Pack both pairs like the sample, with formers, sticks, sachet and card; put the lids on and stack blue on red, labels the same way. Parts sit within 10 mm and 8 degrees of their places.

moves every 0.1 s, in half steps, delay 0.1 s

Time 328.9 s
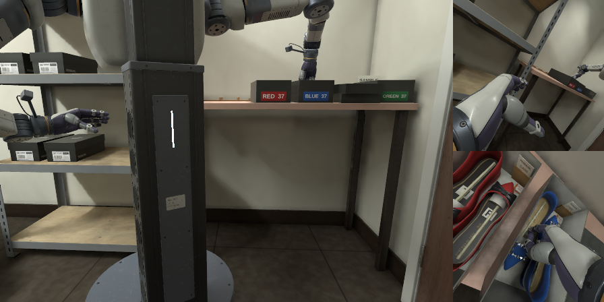C513 R590498558498591459504541591000t533578595i529610621m505540564r490537559l478537555e572425479 L393524463595523520511534407096t515512623i521394624m504394625r487393622l472396602e364497356

R500448500
R500416500
R497400500
R500408500
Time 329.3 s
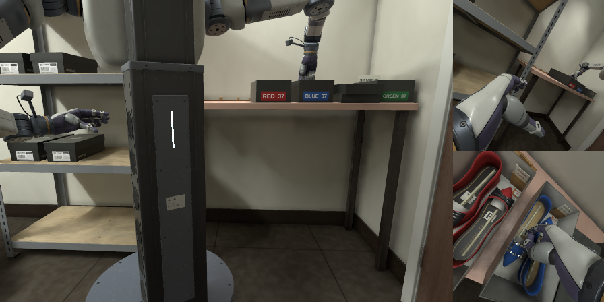C513 R590489558498591459504541591000t533578595i529610621m505540564r490537559l478537555e572422478 L393524463595523520511534407096t515512623i521394624m504394625r487393622l472396602e364497356

R501432498
R500464500
hold
hold
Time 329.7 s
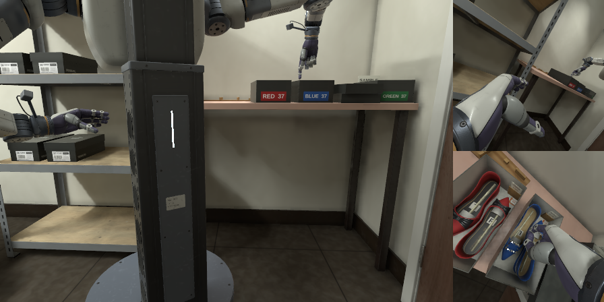C513 R590474558498591459505541591000t533578595i529610621m505540564r490537559l478537555e571419477 L393524463595523520511534407096t515512623i521394624m504394625r487393622l472396602e364497356

hold
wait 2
Rt499494508i499500501m500499504
Rt497473523i497498502m500500523r500501501
Rt490439531i496497502m500526552r500501503l501501501
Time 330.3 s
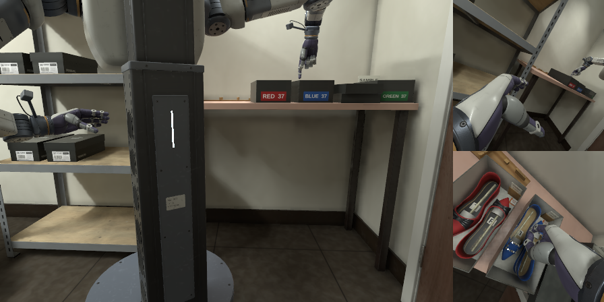C513 R590474558498591459504541591000t533577596i529610621m505540565r490537559l478537555e571419477 L393524463595523520511534407096t515512623i521394624m504394625r487393622l472396602e364497356

Rt487424521i496496502m501559554r500502506l501500502
Rt486438506m501558535l501501504
Rt490464497
Rt494484496m500519500
